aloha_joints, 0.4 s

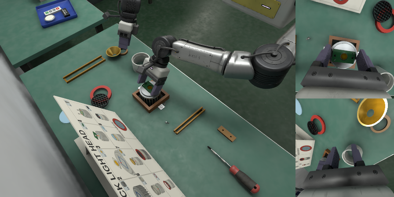R joints 84 56 -88 108 68 -70 -75, 573 -280 947, 42 7 -91, -68 -63 -37, 36. L joints 82 7 -92 79 52 -77 -103, 630 -49 909, 52 0 -85, 0 -100 0, 72. Torso joints 282. Base. Camera 917 358 1537, -32 -47 -82, -76 64 -7
[1.431, 0.125, -1.609, 1.376, 0.914, -1.340, -1.796, 0.76, 1.464, 0.978, -1.535, 1.879, 1.188, -1.220, -1.310, 0.39, 0.282, 0.000, 0.000, 0.000]

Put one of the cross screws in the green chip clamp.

[1.444, 0.137, -1.576, 1.394, 0.940, -1.391, -1.727, 0.36, 1.464, 0.977, -1.535, 1.880, 1.187, -1.220, -1.309, 0.39, 0.282, 0.000, 0.000, 0.000]
